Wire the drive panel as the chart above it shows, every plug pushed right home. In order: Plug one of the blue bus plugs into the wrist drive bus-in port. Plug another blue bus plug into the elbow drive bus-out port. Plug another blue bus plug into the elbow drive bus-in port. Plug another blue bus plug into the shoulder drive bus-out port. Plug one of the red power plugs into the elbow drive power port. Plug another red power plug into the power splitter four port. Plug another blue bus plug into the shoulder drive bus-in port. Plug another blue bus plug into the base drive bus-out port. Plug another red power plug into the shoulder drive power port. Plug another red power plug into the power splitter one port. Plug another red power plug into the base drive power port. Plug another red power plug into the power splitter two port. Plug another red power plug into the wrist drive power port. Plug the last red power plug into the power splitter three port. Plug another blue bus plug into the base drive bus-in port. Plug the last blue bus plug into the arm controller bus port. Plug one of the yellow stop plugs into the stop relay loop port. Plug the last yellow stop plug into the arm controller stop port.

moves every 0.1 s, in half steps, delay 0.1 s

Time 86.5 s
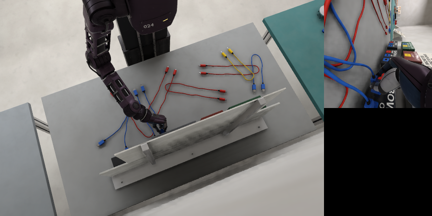C572 R500790317526570434594498535006t514524605i513548606m506538552r491537547l482535543e433730386

hold
hold
R505498497499498503500
R508496494498498505500
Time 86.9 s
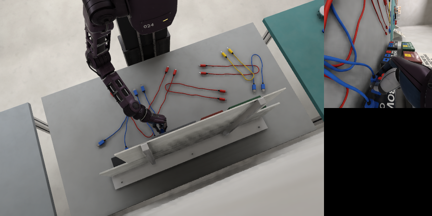C572 R500790317526570434594498535006t514524605i513548606m506538552r491537547l482535543e433730386

R507496492499498507500
R506496495
R506498495499500503500
R505498493
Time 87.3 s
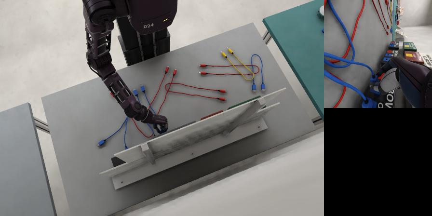C572 R501789316524571434593501536006t514524605i513548606m506538552r491537547l482535543e434731385

R505500493
R505500493
R505500493t500514496i502488496
R504500494
